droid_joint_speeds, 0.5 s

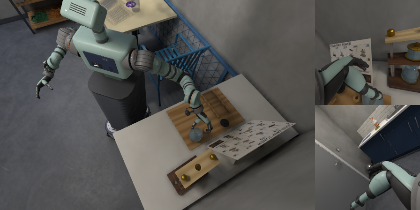R joints -46 36 16 139 68 -17 81, 296 -334 198, 67 73 -10, 69 -67 -27, 81, tips 13 -10 103, 18 89 104, 3 90 105. L joints -24 42 57 125 68 -107 108, 239 636 235, 47 1 -88, -3 -100 -2, 70, tips 13 2 105, 20 -80 105, 5 -81 105. Torso joints 293. Base. Camera 628 492 1115, -46 -13 -88, -31 95 3

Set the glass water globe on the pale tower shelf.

[0.00, 0.00, 0.00, 0.00, 0.00, 0.00, 0.00, 0.00, 0.000, 0.000, 0.000, 0.000, 0.000, 0.000, 0.000, 0.000, 0.000, -0.07, -0.48, -0.05, -0.03, -0.45, 0.52, -0.29, 0.13, 0.000, 0.000, 0.000, 0.000, 0.000, 0.000, 0.000, 0.000, 0.000, 0.000, 0.000, 0.000, 0.000]
